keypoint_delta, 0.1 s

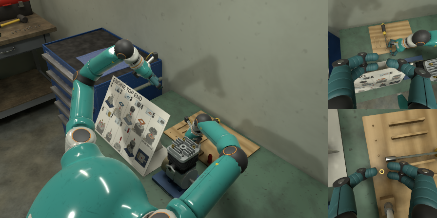R 115 992 1065, -22 88 43, 84 -6 54, 19, tips 0 -19 130, 12 18 131, -12 17 131. L -22 671 1067, 51 82 27, 45 1 -89, 15, tips 0 17 129, 12 -16 131, -12 -16 130. Base. Camera 1017, 0 60 80, 100 0 0

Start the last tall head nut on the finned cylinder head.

R500504500500500500500500500t500500500i500500500m500500500 L500500500t500500500i500500500m500500500 B500500500
